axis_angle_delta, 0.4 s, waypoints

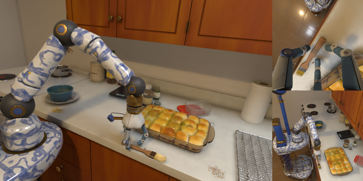R 264 -401 21, 0 0 -100, 100 2 0, 47, tips 0 -32 146, 27 16 146, -27 15 146. Camera -255 -658 486, 83 41 -37, 46 -88 7

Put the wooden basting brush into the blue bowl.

position: 0.0 0.0 -0.3; gripper: 4.7; thumb: 0.0 0.0 0.0; index: 0.0 0.0 0.0; middle: 0.0 0.0 0.0
